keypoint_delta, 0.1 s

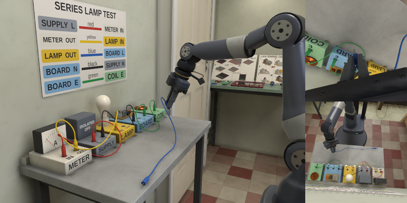R 69 235 995, -36 93 12, 26 22 -94, 11. Base. Camera 356, 0 22 98, 100 0 0

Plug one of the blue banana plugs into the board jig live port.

R483512517472488484461481502 B500500500
